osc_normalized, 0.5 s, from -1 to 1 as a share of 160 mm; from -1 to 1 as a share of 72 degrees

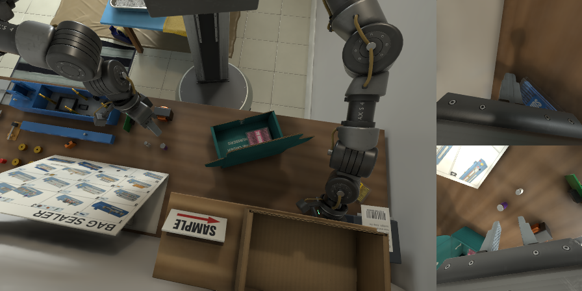R 493 -184 872, 25 18 -95, -63 -72 -30, 36. L 857 290 798, 73 -20 -65, -63 17 -76, 0. Base. Camera 718 28 1456, -26 -1 -97, 6 100 -3

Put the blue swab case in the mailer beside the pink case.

[0.000, 0.000, 0.000, 0.000, 0.000, 0.000, 0.34, -0.209, 0.032, -0.003, 0.000, 0.000, 0.000, 1.00, 0.000, 0.000, 0.000]
